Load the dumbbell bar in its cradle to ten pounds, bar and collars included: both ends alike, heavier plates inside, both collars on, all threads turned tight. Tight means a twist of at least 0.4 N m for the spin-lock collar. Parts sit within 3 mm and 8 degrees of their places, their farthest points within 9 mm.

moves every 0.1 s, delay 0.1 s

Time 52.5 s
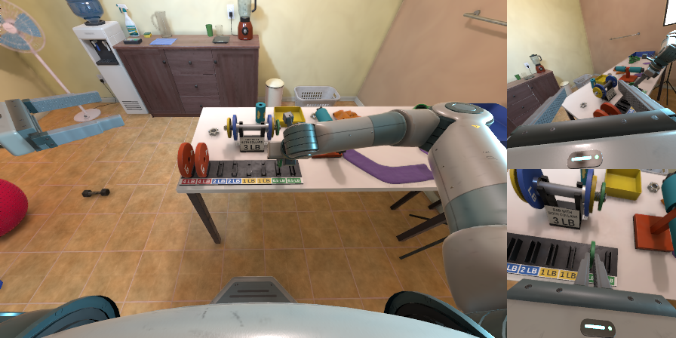C550 R527619367499582557600500501009e612558331 L412555348567516573573506432128e347602241

hold
hold
hold
hold
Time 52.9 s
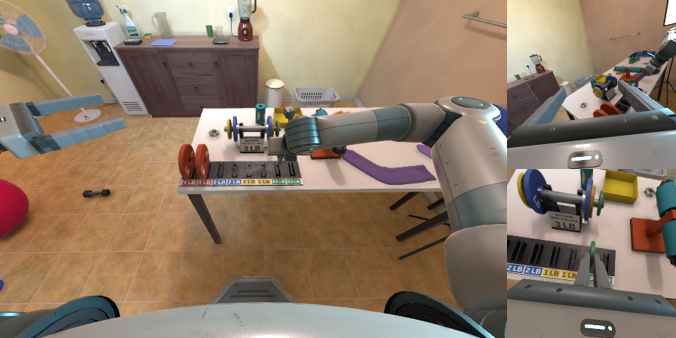C550 R527616367499582557600500501009e612556331 L412557348567516573573506432128e348604240

R489497501
R476495503
R459493506
R447492509501500500500e447498523
R438491511e437496524
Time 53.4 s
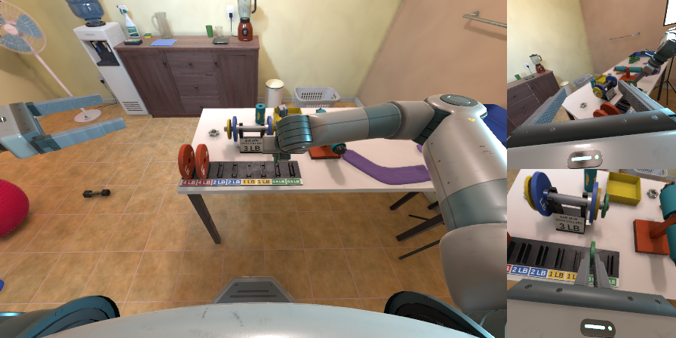C550 R519615368499582557600500501009e601555337 L412557348567516573573506432128e348604240

R433491512e432495522
R432493514e430499518
R431493516e431499514
R432496519e432501510
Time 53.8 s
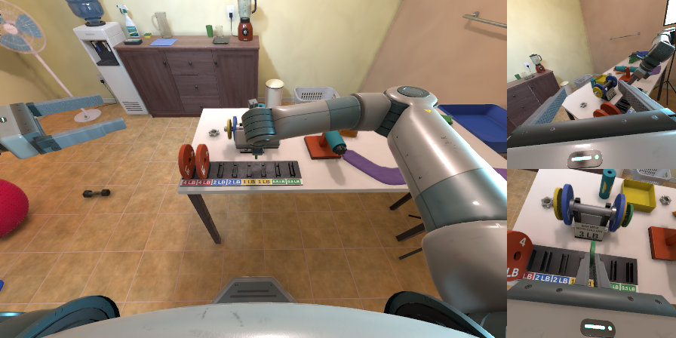C550 R498613373500582557600500501009e580554343 L412557348567516573573506432128e348604240

R433499522e434501507
R436501526e437502503 Le499501502
R439502530502499501500e439503500
R446501536e446502498
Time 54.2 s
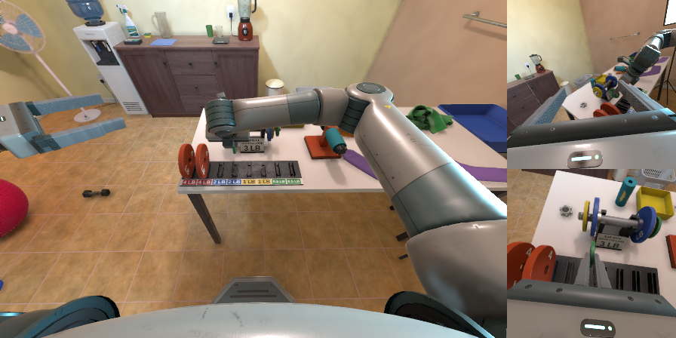C550 R479612379500582557600499501009e564554345 L412556348567516573573506432128e348603240

R456503542
R469504551
R481504557
R494503555
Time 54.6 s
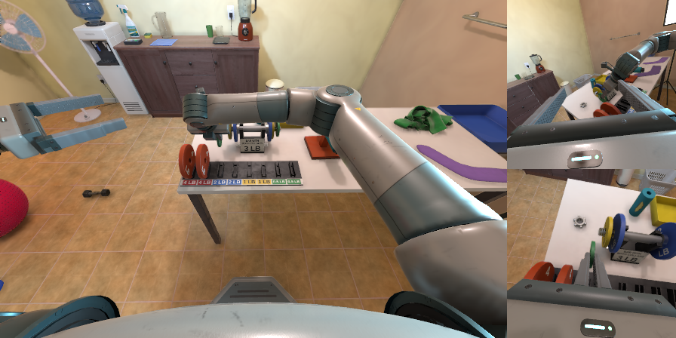C550 R463614392499582558600500502009e548555344 L412557348567516573573506432128e348604240

R503502546502500500500
R509501530
R512500516
R511499506
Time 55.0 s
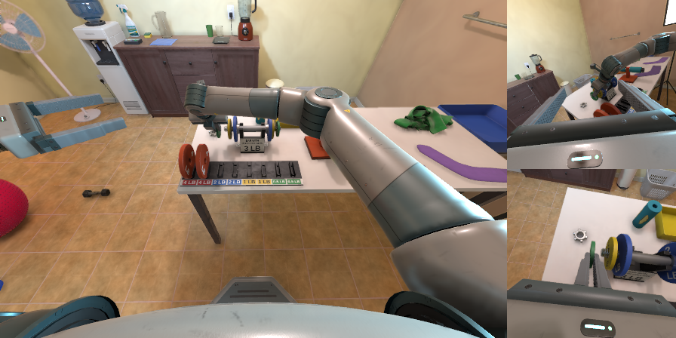C550 R461616407499581558600500502009e543556343 L413556348567516573573506432128e348604240

hold
hold
hold
hold
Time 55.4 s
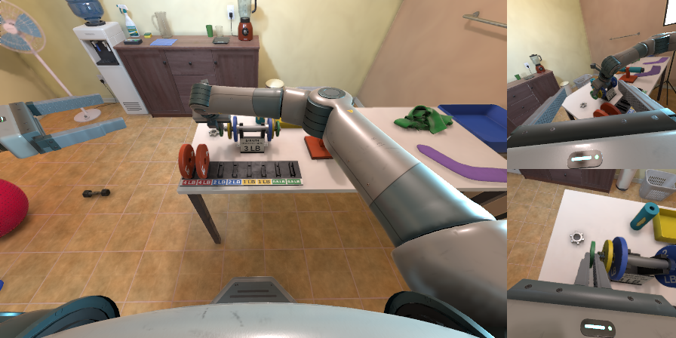C550 R463616409499581559600500502009e545556343 L412556348567516573573506432128e348604240

R506499499
R511499500
R515499500
R517499500
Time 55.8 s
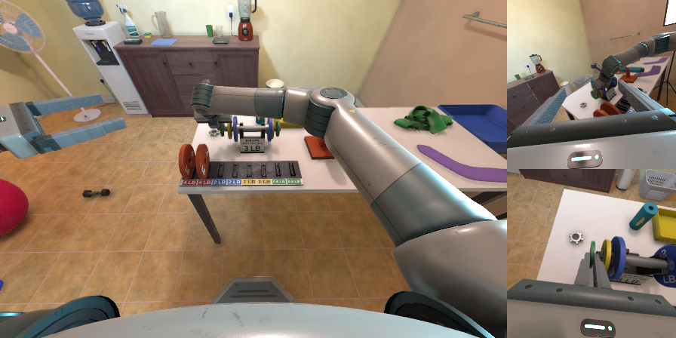C550 R465616409499581559600500502009e546556344 L413557348567516573573506432128e348604240

R517499499
R515499499
R512499499
hold
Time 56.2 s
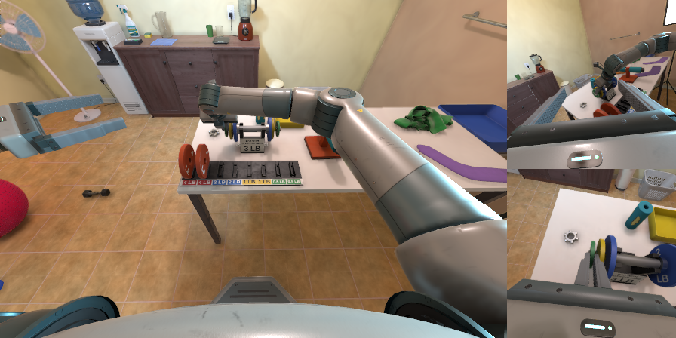C550 R470616409499581559600500502009e551557344 L412556348567516573573506432128e348604240

hold
hold
hold
R502499499500500500510
R502499499500500500508
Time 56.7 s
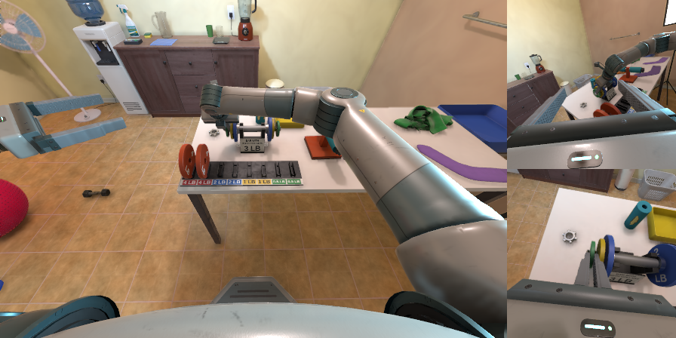C550 R471616409499581559600500502009e553557344 L412557348567516573573506432128e348604240

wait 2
R501499499
hold
R501494496
R501487490
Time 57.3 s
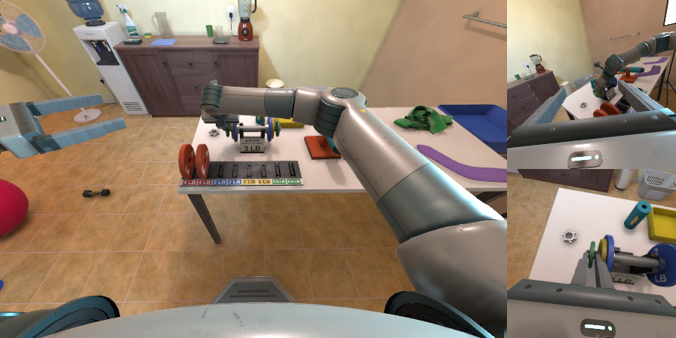C550 R471616409499581559600500502017e553557344 L412557348567516573573506432128e348604240

R501475483
R501465477
R501456476
R501451480
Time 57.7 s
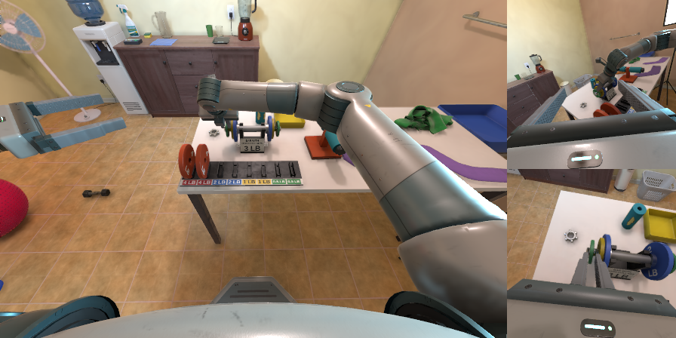C550 R471607403499581559600500502017e555551345 L412556348567516573573506432128e348604240

R501452486
R501457492e498474499
R501467496e497480499
Re497487499
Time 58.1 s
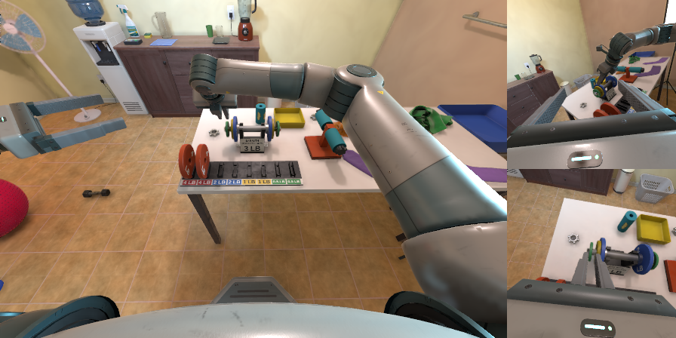C550 R471595400499581559600500502017e555545345 L412557348567516573573506432128e348604240

hold
hold
R501498499
hold
hold
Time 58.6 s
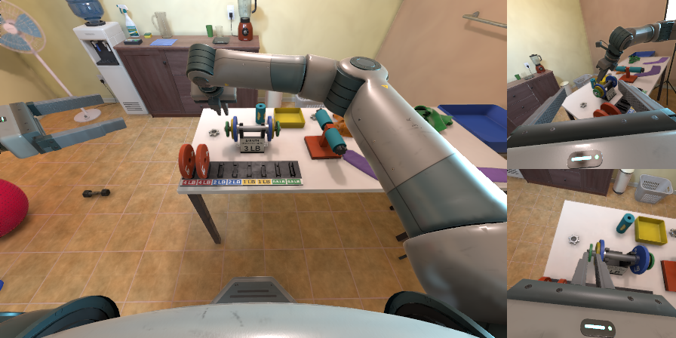C550 R471591400499581559600500502017e555541344 L412557348567516573573506432128e348604240

B503498500
B511492500
B522483500
B533475500
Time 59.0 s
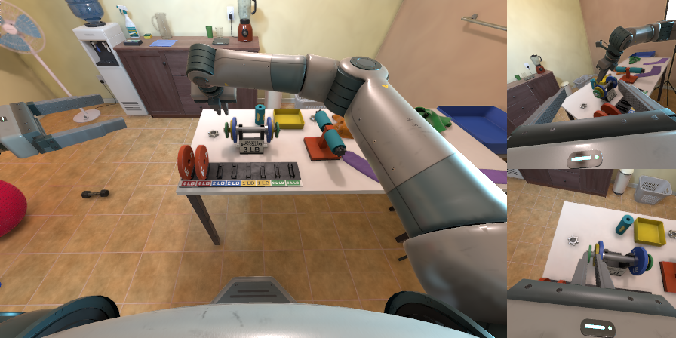C550 R471591401500580559600499502017e557541346 L413556348567516573573506432128e349604242

B541469500
B546465499
B548463499
B546465500
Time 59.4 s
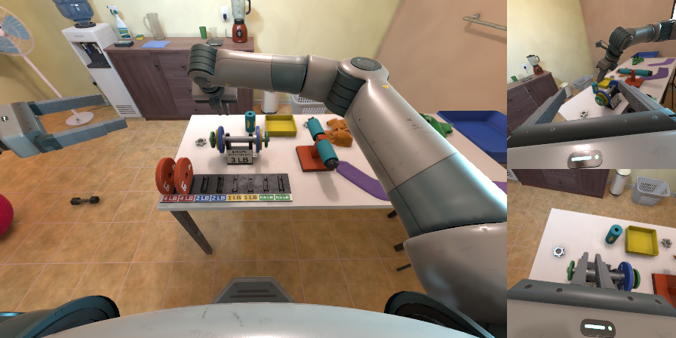C550 R471592400499581559600500502017e555541344 L413557348567516573573506432128e348603240

B541469500
B533475500
B523483500
B512491500
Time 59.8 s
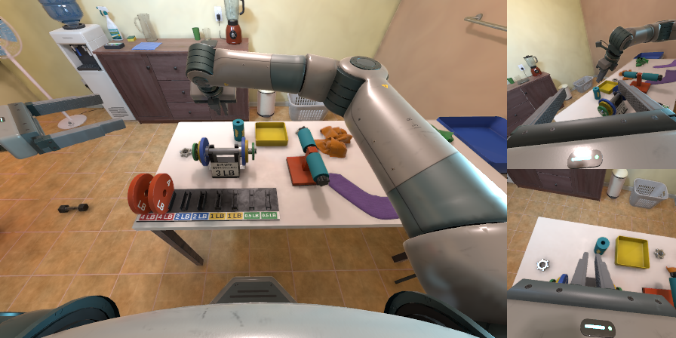C550 R470592400499581559600500502017e553541342 L412557347567517573573506432128e346604238

hold
hold
hold
hold
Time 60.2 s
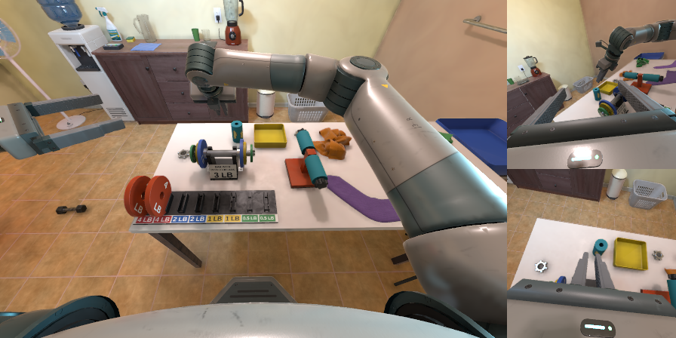C550 R470591400499581559600500502017e555541345 L412556347567516573573506432128e349604240

hold
hold
hold
hold
